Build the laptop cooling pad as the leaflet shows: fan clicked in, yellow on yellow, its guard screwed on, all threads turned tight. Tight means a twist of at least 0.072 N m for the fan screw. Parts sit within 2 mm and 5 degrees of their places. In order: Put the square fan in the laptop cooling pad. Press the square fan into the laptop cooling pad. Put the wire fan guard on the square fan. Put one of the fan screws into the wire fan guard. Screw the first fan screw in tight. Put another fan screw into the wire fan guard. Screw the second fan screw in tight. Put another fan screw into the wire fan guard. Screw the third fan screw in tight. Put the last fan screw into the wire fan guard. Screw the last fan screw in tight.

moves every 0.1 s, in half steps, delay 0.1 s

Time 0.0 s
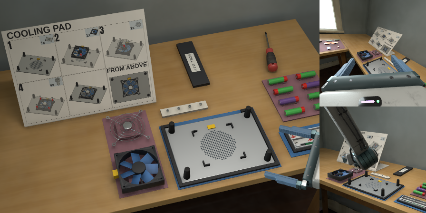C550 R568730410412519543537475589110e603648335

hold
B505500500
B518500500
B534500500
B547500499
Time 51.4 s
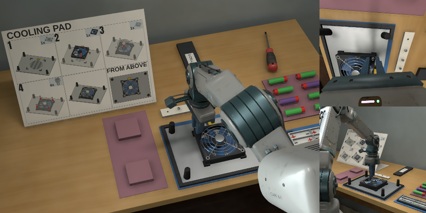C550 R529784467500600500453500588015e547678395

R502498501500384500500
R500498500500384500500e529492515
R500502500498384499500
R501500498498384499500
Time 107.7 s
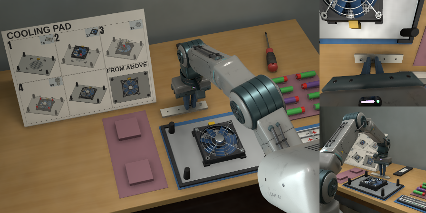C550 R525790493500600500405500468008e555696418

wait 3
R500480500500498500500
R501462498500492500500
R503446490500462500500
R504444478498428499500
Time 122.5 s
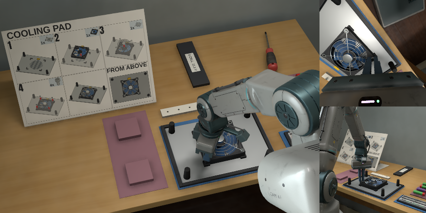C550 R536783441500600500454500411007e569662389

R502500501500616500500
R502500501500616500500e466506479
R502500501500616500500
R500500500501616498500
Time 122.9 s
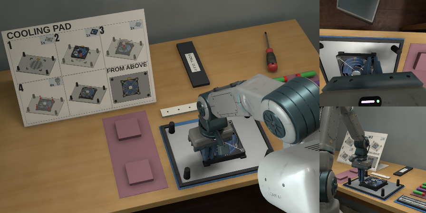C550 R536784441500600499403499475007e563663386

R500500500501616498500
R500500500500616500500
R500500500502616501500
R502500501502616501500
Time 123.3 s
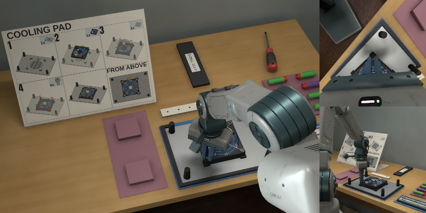C550 R535784441500600499416500555007e556664381

R502500501500616500500
R502500501500616500500
R500500500501616498500e457518474
R500500500501616498500
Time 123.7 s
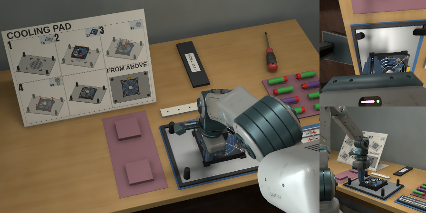C550 R535784441500600499484501599007e550666378

R500500500503616500500
R500500500503616500500
R500500500503616500500
R500500500500612500500
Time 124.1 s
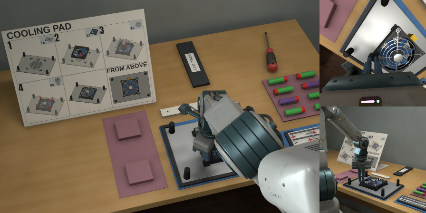C550 R535784441500600500562500578007e542670373

R500500500500602500500e460530479
R502500501500566500500
hold
hold
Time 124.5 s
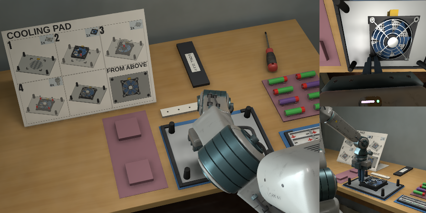C550 R535784441500600499595500530007e535676369

hold
R500500500500500500510
R500500500500500500508
hold
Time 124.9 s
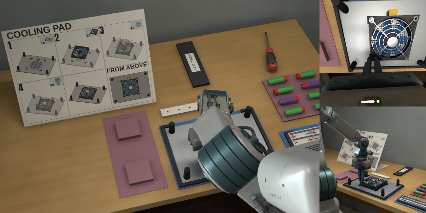C550 R535784441500600499596501530017e534676369

hold
R500500500501476498500
R502500501500430500500
R502500501500396500500
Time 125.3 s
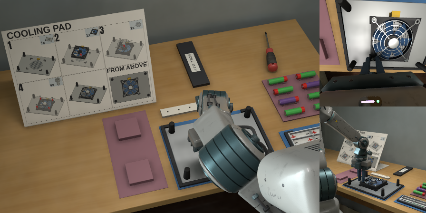C550 R535784441500600500591500541015e535675369

R502500501500386500500
R498500499500384500500
R498498499498384499500e535480520
R500498500498384499500
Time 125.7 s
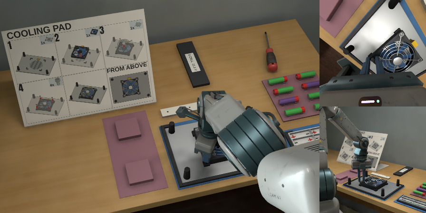C550 R535784441500600500532500595015e543670374

R500500500500384500500
R502500501499384502500
R503500500497384500500
R500498500498384499500
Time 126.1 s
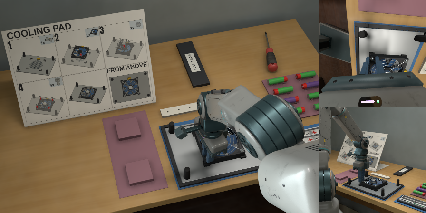C550 R536784441500600500452500588015e551666378

R498500499500384500500e528490516
R500498500500384500500
R500500500500384500500
R500500500500384500500
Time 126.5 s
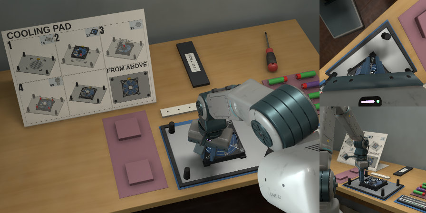C550 R535784441500600500403500523015e557664382

R501500498498384499500
R501500498498384499500
R500500500500386500500
R502500501500386500500e523498516
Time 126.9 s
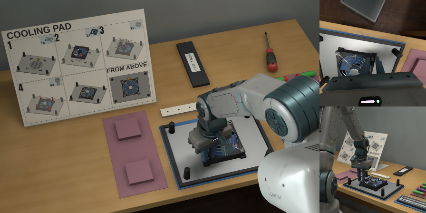C550 R536784441500600500417500444015e564663386

R502498501500384500500
R500500500498384499500
R500500500500384500500
R500500500500384500500
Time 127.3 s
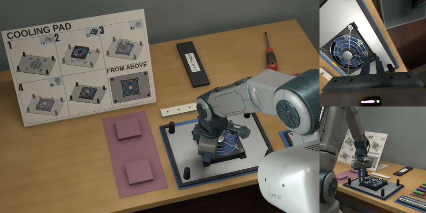C550 R536784441500600500485500401015e569662390

R500498500500384500500
R500500500498384499500
R500500500500384500500e523502516
R500500500500384500500
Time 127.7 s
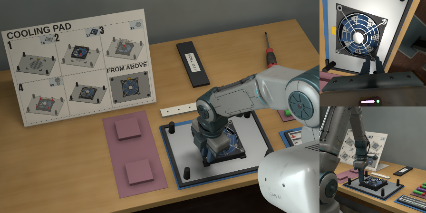C550 R536784441500600500564500423015e575662394

R501498498500384500500
R500500500500384500500
R500500500499384502500
R501500498500386500500
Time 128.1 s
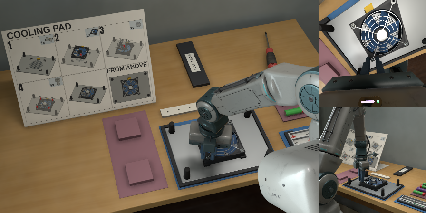C550 R536783441500600500600500495015e581663398

R501500498500390500500e525506517
R500500500500414500500
R499500502500456500500
hold
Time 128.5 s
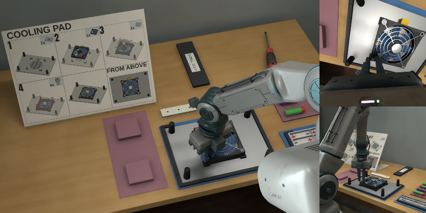C550 R536783441500600500580500559015e586664401

hold
R501500498500500500485
hold
hold
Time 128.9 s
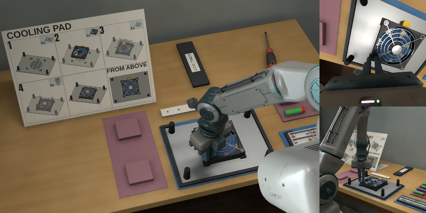C550 R536783441500600500579500561008e586665402

R500500500
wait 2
R500500500500548500500
R500500500500594500500
R500500500500614500500
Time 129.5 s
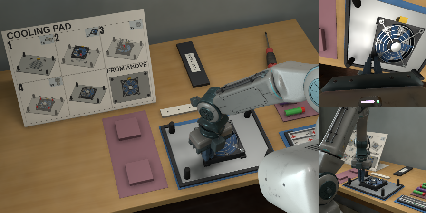C550 R536783441500600500591500542007e586664401

R500500500500614500500
R500500500500616500500
R500500500500616500500
R500500500500616500500e467496477
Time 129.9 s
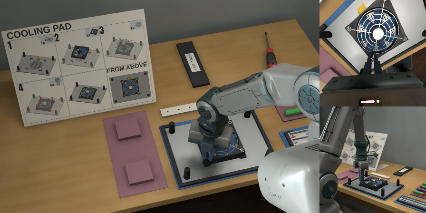C550 R536784441500600500593500462007e580663397

R500500500500616500500
R500500500500616500500
R500500500500616500500
R500500500500616500500
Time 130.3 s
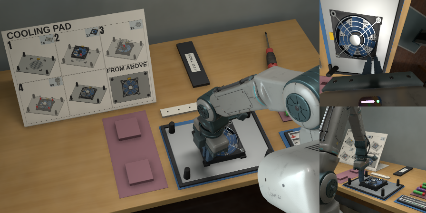C550 R536784441500600500534500406007e574662393

R500500500500616500500
R500500500500616500500
R500500500500616500500
R500500500500616500500e466502479
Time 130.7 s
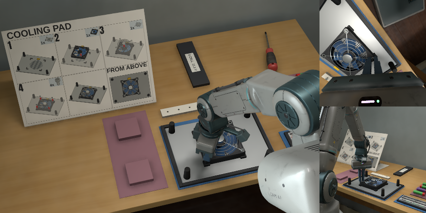C550 R536784441500600500453499411007e569662389

R500500500500616500500
R500500500501616498500
R500500500500616500500
R500500500500616500500
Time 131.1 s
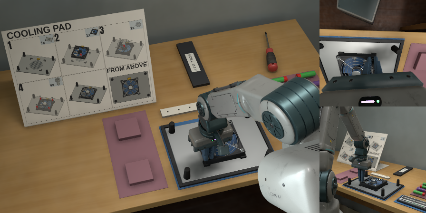C550 R536784441500600500403500475007e562663385

R499500502500616500500
R499500502501616498500
R499500502501616498500
R500500500502616501500
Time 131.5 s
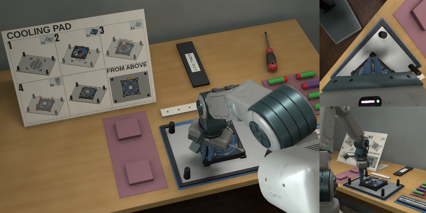C550 R536784441500600499416501555007e556664382

R500500500502616501500e463514476
R500500500502616501500
R500500500501616498500
R500500500500616500500
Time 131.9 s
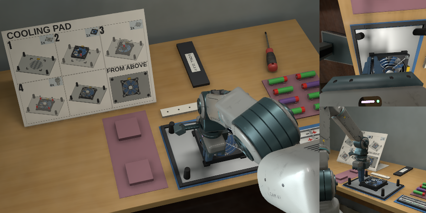C550 R535784441500600500485500599007e549667377

R500500500500616500500
R500500500503616500500
R500500500501614498500
R500500500500612500500
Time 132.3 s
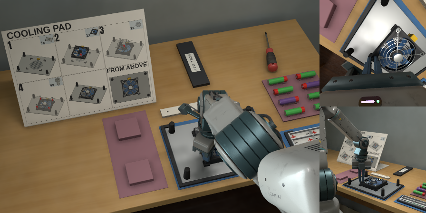C550 R535784441500600500563500578007e541671373

R500500500502602501500e459530478
R500500500503566500500
R500500500501526498500
hold
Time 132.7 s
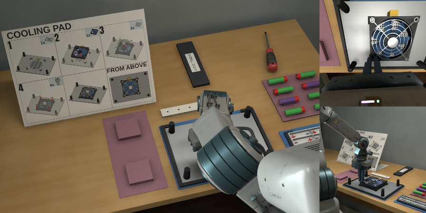C550 R535784441500600500595500530007e534676369

hold
R500500500500500500510
R500500500500500500508
hold
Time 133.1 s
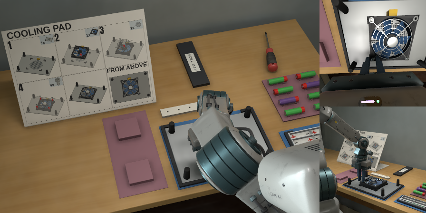C550 R535784441500600500596500529016e534676368

hold
R502500501500492500500
R502500501500454500500
R500500500500410500500
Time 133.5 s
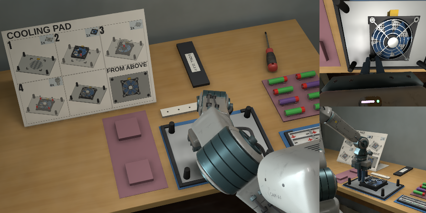C550 R535784441500600500594500534015e534676369

R501500498500388500500
R500498500498384499500
R500498500498384499500
R500500500500384500500
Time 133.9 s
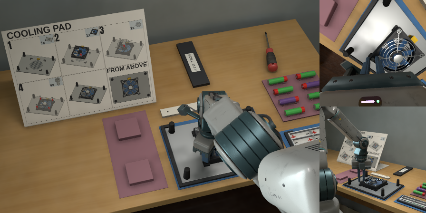C550 R535784441500600500542500591015e541671373

R502500501500384500500
R502500501498384499500
R500498500498384499500e532488520
R500500500499384502500
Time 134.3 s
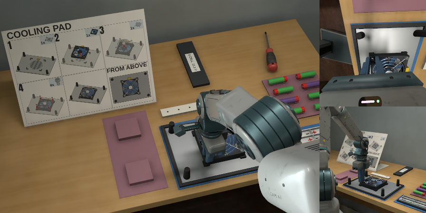C550 R535784441501600500461500592015e550666378

R501500498499384502500
R501500498498384499500
R500498500500384500500
R500500500500384500500
